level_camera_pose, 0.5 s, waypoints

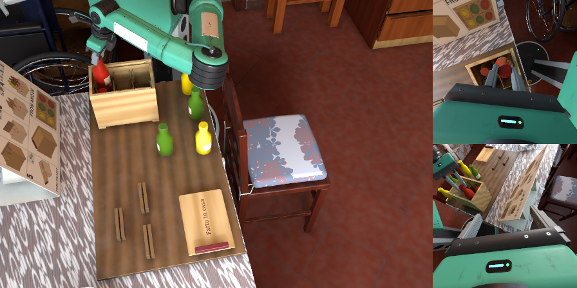R -701 904 1179, 52 64 -56, -74 2 -67, 110. L -374 1029 1149, -30 95 11, 32 -1 95, 30. Base. Camera 1281, 2 79 61, 100 -2 0
R325726545552564444426502433110 L406757537470595511532499595030 B500500500

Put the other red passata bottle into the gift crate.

L406775538470595511532499595000
